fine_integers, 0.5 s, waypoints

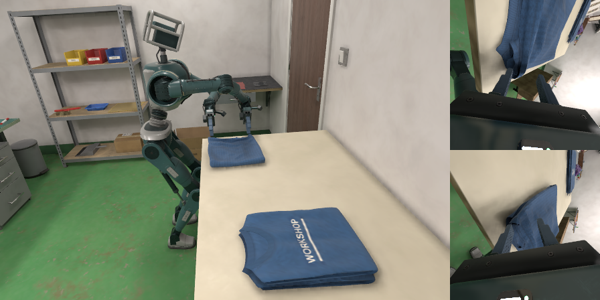R 483 -128 859, 1 -82 -57, 0 -57 82, 50. L 264 -134 862, 1 -82 -57, -2 -57 82, 50. Base. Camera 310 -1619 1467, 2 90 -44, 100 -4 -6
48346,-12775,85878,21791,-6,90,4962,26366,-13415,86179,21787,-161,160,4996,0,0,0

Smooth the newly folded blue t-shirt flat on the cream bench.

48251,-14450,87554,21787,-19,86,4962,26489,-15005,87572,21788,-183,141,4996,0,10,0
